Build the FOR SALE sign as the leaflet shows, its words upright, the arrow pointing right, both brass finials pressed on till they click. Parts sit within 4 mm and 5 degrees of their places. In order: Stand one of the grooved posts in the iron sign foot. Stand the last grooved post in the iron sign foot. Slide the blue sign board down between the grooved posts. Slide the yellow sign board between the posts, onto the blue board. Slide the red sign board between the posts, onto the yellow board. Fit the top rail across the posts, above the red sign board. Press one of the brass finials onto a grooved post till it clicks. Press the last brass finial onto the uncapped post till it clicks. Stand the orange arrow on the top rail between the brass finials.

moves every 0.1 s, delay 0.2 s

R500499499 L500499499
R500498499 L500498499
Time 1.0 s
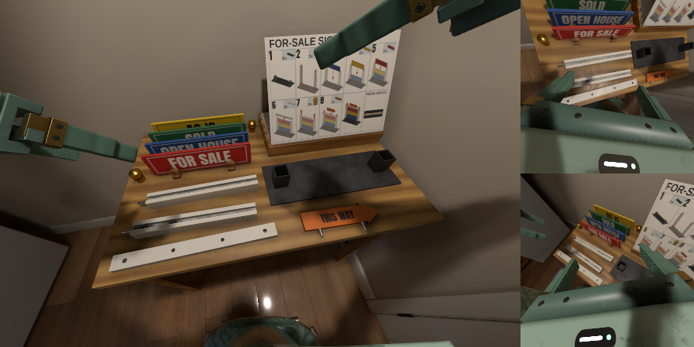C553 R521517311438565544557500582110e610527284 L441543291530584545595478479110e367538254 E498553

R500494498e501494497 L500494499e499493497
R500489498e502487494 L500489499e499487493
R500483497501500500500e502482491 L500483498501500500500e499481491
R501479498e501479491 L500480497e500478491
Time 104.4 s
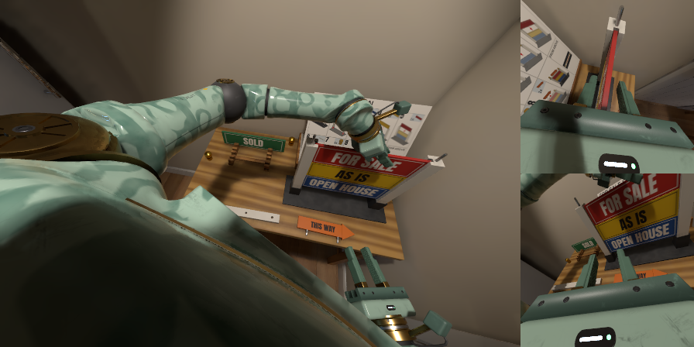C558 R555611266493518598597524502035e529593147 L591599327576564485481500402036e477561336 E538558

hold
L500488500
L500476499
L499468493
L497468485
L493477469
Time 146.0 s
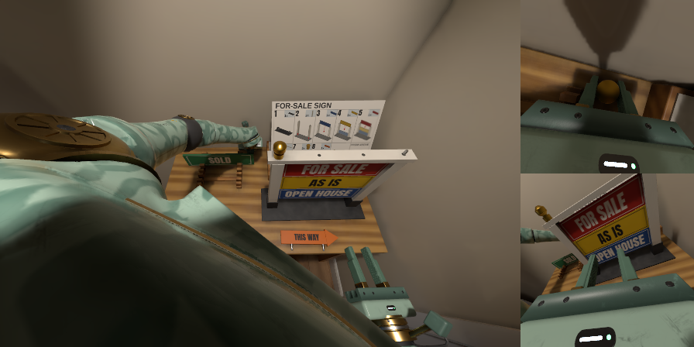C558 R555611266493518598597524502035e529593147 L483674397496589545600500508033e447581330 E538558

hold
hold
L500487500
L500473500
L498460500
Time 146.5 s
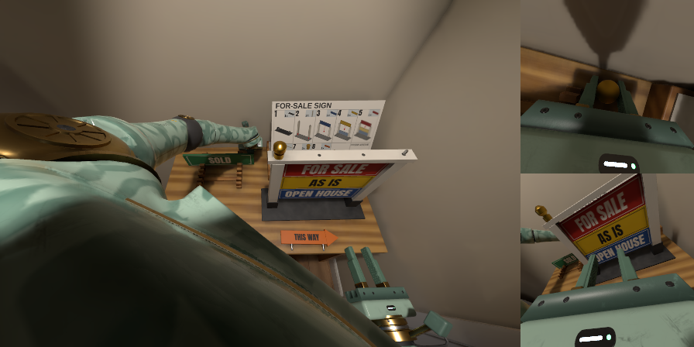C558 R555611266493518598597524502035e529593147 L484674398496589545600500508033e447581330 E538558

L498454499
L498448497
L498445496
L498443494
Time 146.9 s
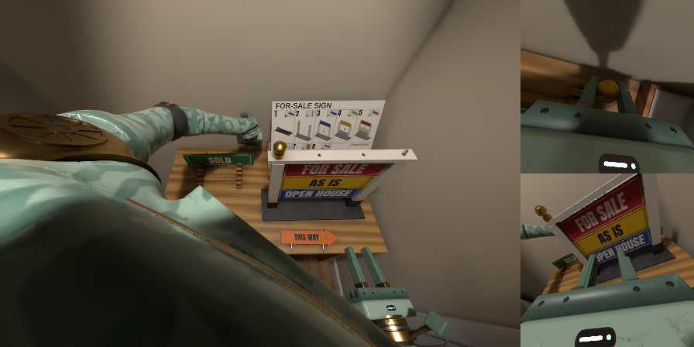C558 R555611266493518598597524502035e529593147 L484660397496589546600500508033e437572335 E538558

L498442493500499501500
L497441493
L497440493
L497440493500500500500
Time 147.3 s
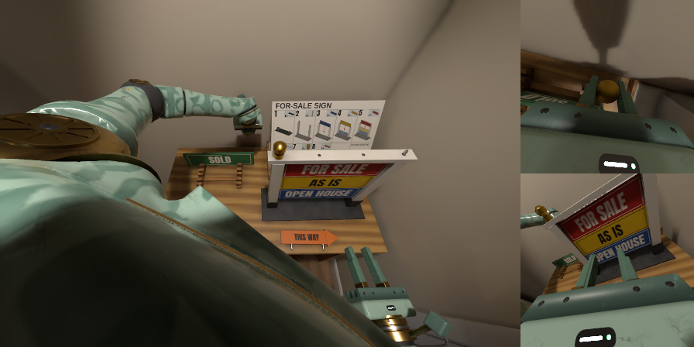C558 R555611266493518598597524502035e529593147 L483640395496589546600500508033e426560338 E538558

L497440493
L497440493
L499441492e491474501
L506442489499503501500
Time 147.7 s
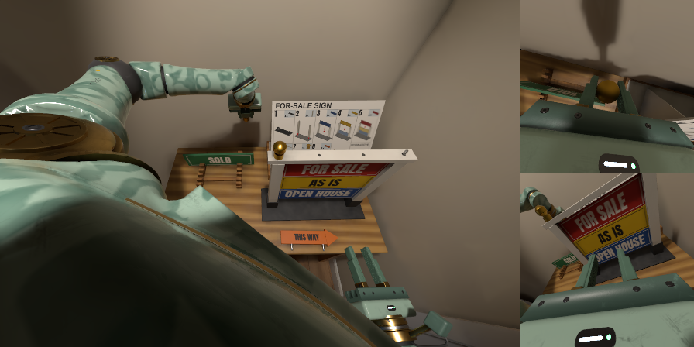C558 R555611266493518598597524502035e529593147 L482615392496589546600500508033e419549338 E538558

L514447485497508502500
L527457479496514502500
L539469473495519503500
L548483470494523504500
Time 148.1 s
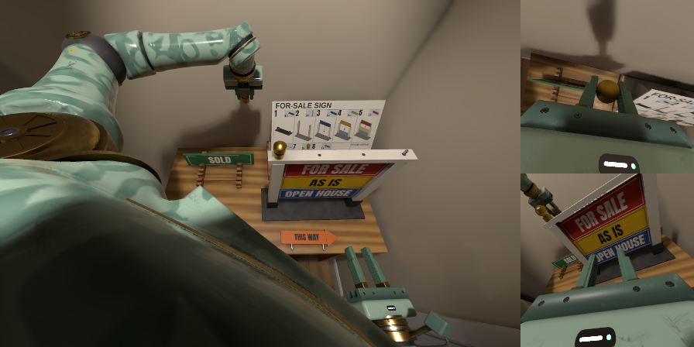C558 R555611266493518598597524502035e529593147 L484589387498589545600501503033e417540339 E538558

L552493470493525504500
L554499470493526503500
L554500469493527503500
L553500469494527502500
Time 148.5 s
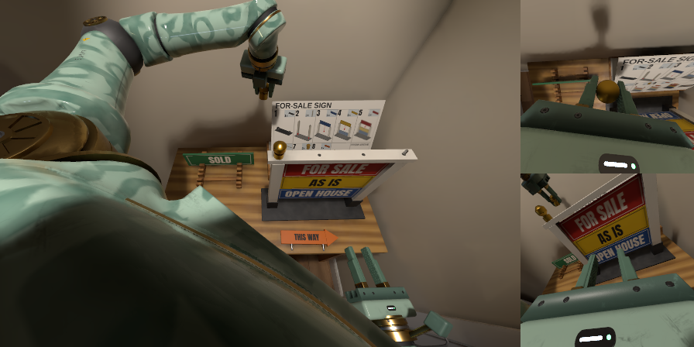C558 R555611266493518598597524502035e529593147 L502581375506593537596505472033e429537343 E538558

L552500469495527501500
L552500469495528500500
L553500469495529499500
L553500469496529498500
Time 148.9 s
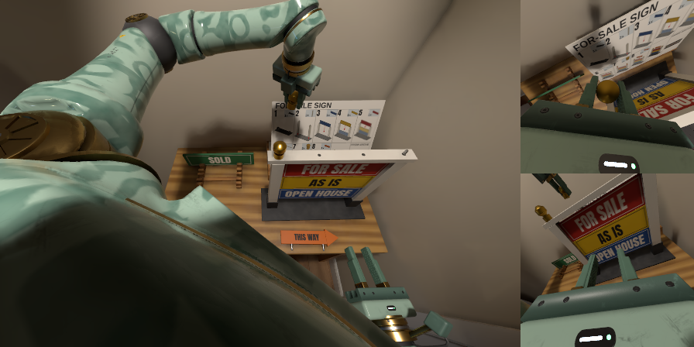C558 R555611266493518598597524502035e528593147 L525581363514596525578505437033e445537346 E538558

L553500469497530497500
L553499469498530496500
L553499469498530495500
L553499469498529494500
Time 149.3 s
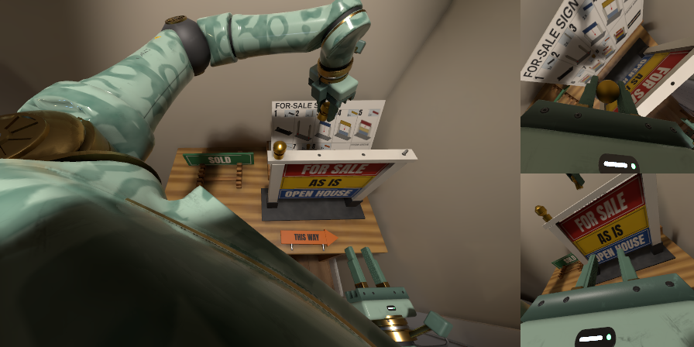C558 R555611266493518598597524502035e529593147 L547581350523597511545500411033e463538345 E538558

L553499469499529493500
L553499469500529492500
L552499470500529492500
L550499471500527492500
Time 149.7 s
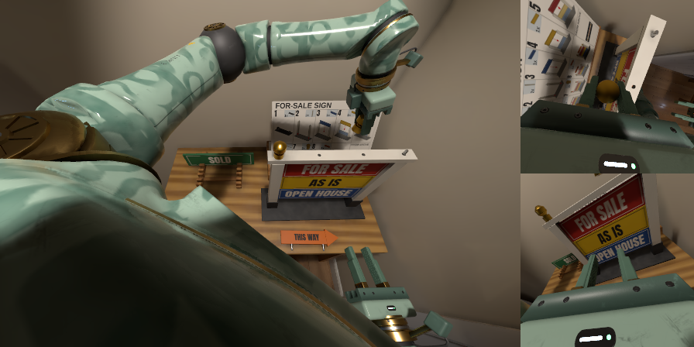C558 R555611266493518598597524502035e529593147 L567581339531595499509496400033e480539340 E538558

L546499473500525492500
L536499479501520493500
L524499486501514494500
L512499494500507497500
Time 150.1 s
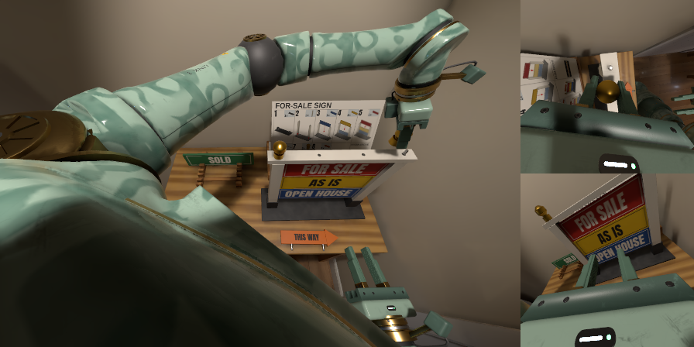C558 R555611266493518598597524502035e528593147 L590581325538591483464497407033e498539330 E538558

hold
hold
hold
L499499500
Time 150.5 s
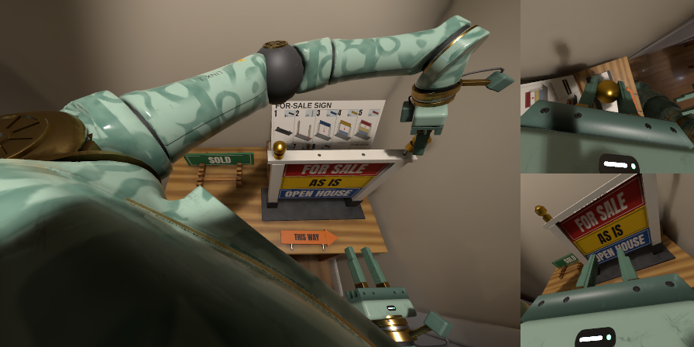C558 R555611266493518598597524502035e529593147 L597581321540589478452500412033e504539325 E538558

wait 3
L501503502500500499500
L501507503500500498500
L501508502
L500506501
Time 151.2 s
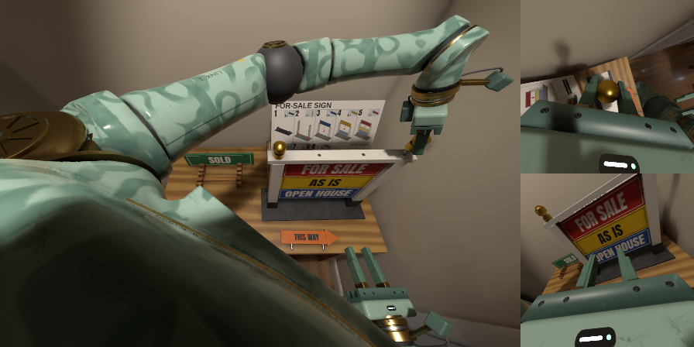C558 R555611266493518598597524502035e529593147 L597581322540589479452500412033e504539325 E538558

L500505500
L499506500
hold
hold
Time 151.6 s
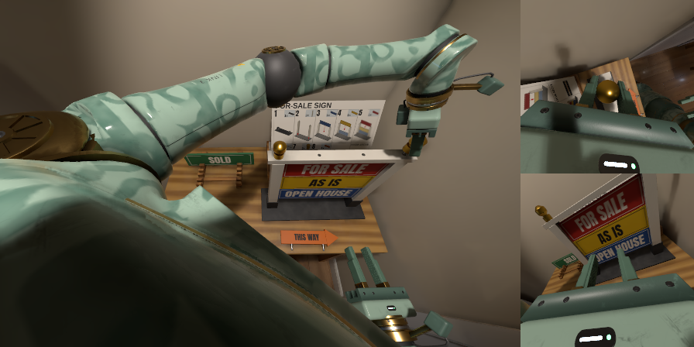C558 R555611266493518598597524502035e529593147 L598584323542588479452501412033e503541325 E538558

L500501500
L500496500
L500494500
hold
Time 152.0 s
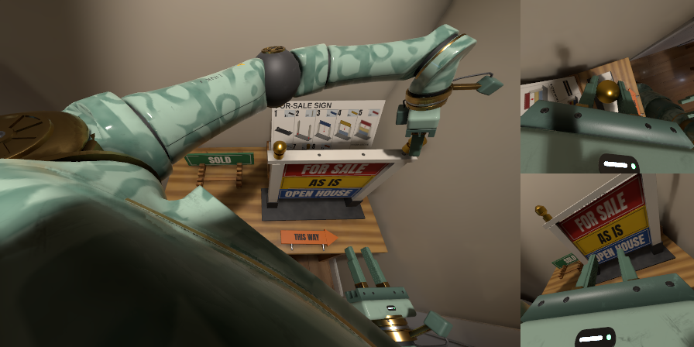C558 R555611266493518598597524502035e529593147 L597584323541588478452501412033e503541325 E538558

L499498499
hold
hold
L499501499501500500500
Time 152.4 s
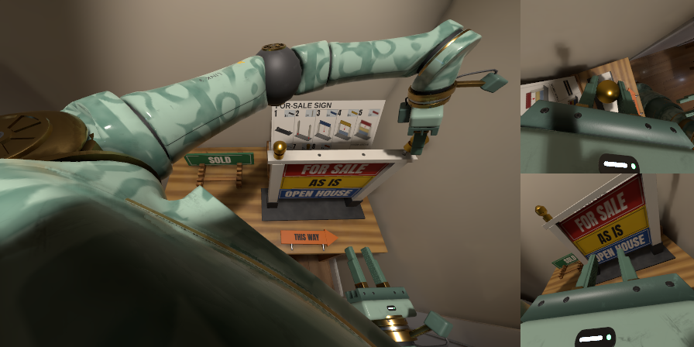C558 R555611266493518598597524502035e529593147 L597582322541589479452501412033e503540325 E538558

L499502499502500499500
hold
hold
hold
hold
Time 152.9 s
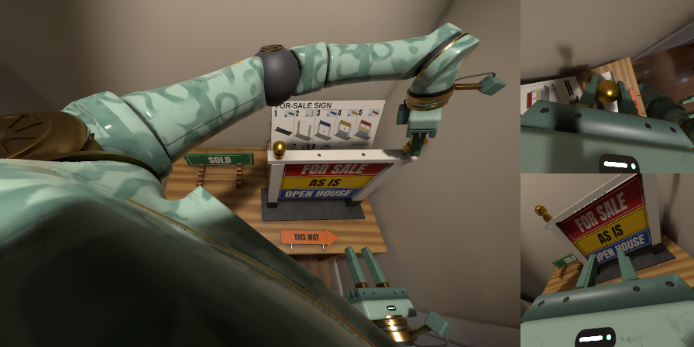C558 R555611266493518598597524502035e529593147 L597583322542589480453503412033e503541326 E538558

L499499499
hold
L498500500
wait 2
L500499500
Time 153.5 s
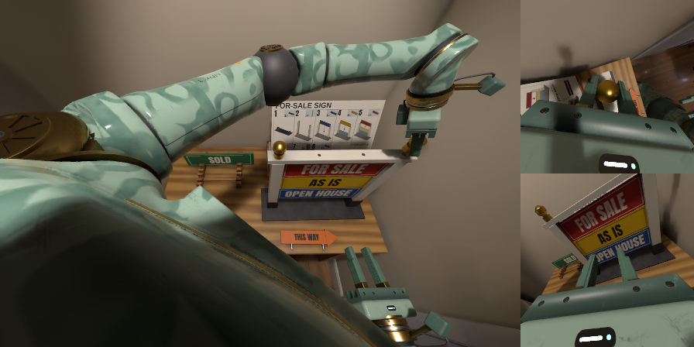C558 R555611266493518598597524502035e529593147 L597583322542589480452503412033e502541326 E538558

hold
L501499500
hold
L501500500
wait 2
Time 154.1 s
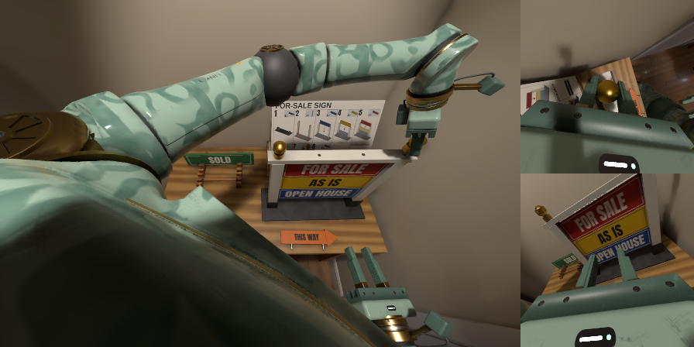C558 R555611266493518598597524502035e529593147 L597583322542589480453503412033e502541326 E538558

hold
L500501499
L500503500
L499504500
L499506500
hold
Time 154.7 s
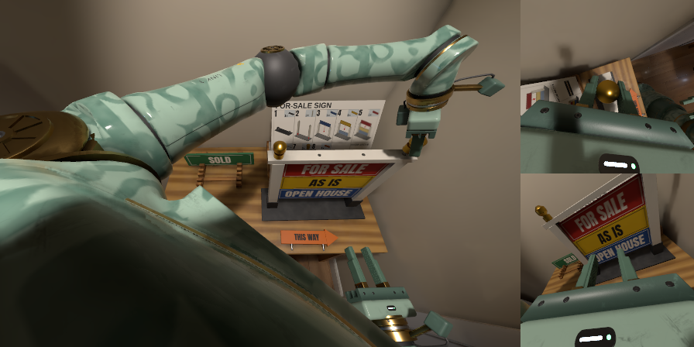C558 R555611266493518598597524502035e529593147 L598584323542588480452503412033e503541325 E538558

hold
L500501500
L500497500
L500496500
hold
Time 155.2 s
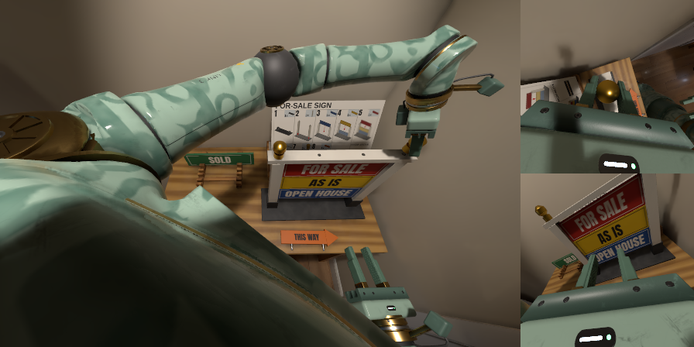C558 R555611266493518598597524502035e529593147 L597584322542588480453503412033e503541326 E538558

hold
hold
R503496501503503499500
R507490502508506498500
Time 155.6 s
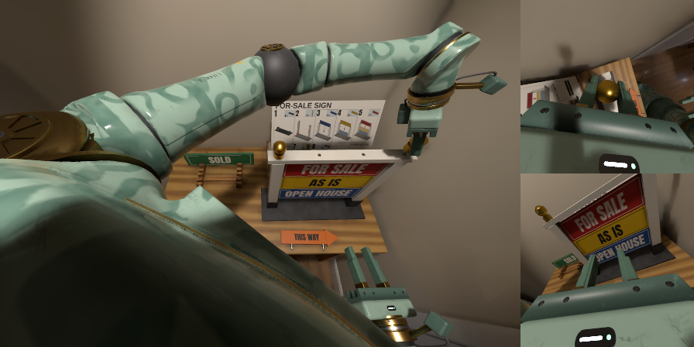C558 R555611266493518598597524502035e529593147 L597583322542589480452503412033e503540326 E538558

R510485502512508496500
R513483502514510495500e481500509
R514482502515511495500
R513483502514511496500
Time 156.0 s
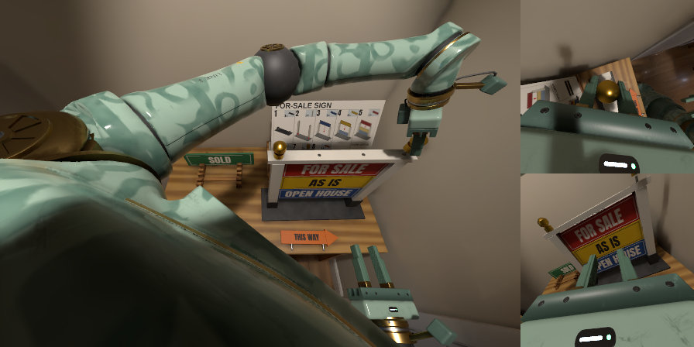C558 R558607267502506600598520497035e527593147 L597583322542589480452503412033e503540326 E538558

R510486501511509497500
R508490500508506497500
R504494500504503498500
hold
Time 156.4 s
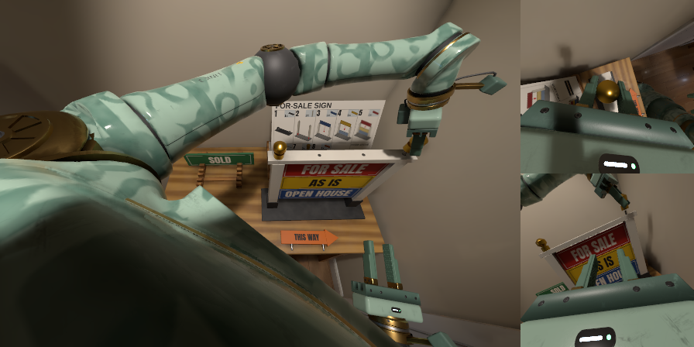C558 R563601267516489598598517486035e515593155 L597583322542589480453503412033e503540325 E538558

hold
hold
L499500500
L499501499
hold
